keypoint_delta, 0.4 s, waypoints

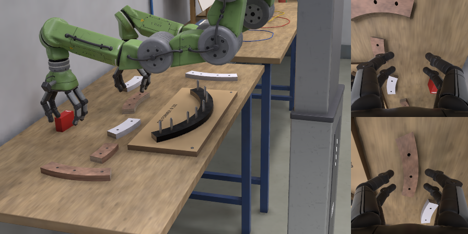R -185 642 1908, 0 100 0, -96 0 27, 65, tips 18 -40 146, 18 41 146, -18 41 147, -18 -40 146. L -352 595 1515, 0 100 0, -93 0 36, 66, tips 19 41 146, 18 -41 147, -18 -41 146, -18 41 146. Base. Camera 710, -2 37 93, 100 5 0

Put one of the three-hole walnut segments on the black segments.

R496549505505500498496501501t500499500i500500500m500501500r500500500 L500500501504500498496500502t500499500i500500500m500500500r500500500 B500500500
